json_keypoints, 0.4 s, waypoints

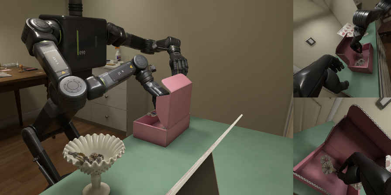R 475 10 870, 4 -1 -100, 100 -1 4, 0, tips 16 39 124, 16 56 125, 7 45 66, -10 42 59, -22 41 54. L 437 235 981, 19 -24 -95, -60 74 -31, 40, tips 15 -19 124, 21 -75 125, 4 -74 125, -12 -75 122, -28 -77 109. Base. Camera 883 -808 1209, -48 83 -29, 86 51 3
{"right": {"points": [471.1, 10.5, 990.3, 465.5, 9.9, 870.0, 485.5, 9.8, 870.8], "thumb": [15.8, 38.8, 124.2], "index": [16.2, 55.8, 125.2], "middle": [6.7, 44.5, 66.3], "ring": [-9.9, 41.9, 59.0], "little": [-21.6, 40.5, 53.6]}, "left": {"points": [413.8, 263.5, 1095.5, 419.1, 257.3, 972.1, 454.8, 212.9, 990.4], "thumb": [14.7, -19.4, 124.1], "index": [20.7, -74.6, 125.3], "middle": [4.2, -73.9, 125.3], "ring": [-12.0, -74.9, 121.7], "little": [-27.9, -76.7, 109.4]}, "base": [0.0, 0.0, 0.000]}

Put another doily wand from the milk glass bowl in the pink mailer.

{"right": {"points": [490.9, 23.0, 937.3, 476.5, 23.5, 817.8, 496.5, 23.1, 817.1], "thumb": [16.8, 49.1, 120.9], "index": [18.1, 45.8, 121.2], "middle": [6.6, 44.5, 63.3], "ring": [-9.9, 43.1, 56.0], "little": [-21.6, 41.5, 51.7]}, "left": {"points": [413.5, 262.7, 1095.7, 418.8, 256.6, 972.2, 454.7, 212.0, 990.6], "thumb": [14.4, -18.5, 124.2], "index": [20.6, -73.9, 125.4], "middle": [4.2, -74.1, 125.3], "ring": [-12.0, -74.7, 121.6], "little": [-27.9, -76.6, 109.4]}, "base": [0.0, -0.2, 0.000]}
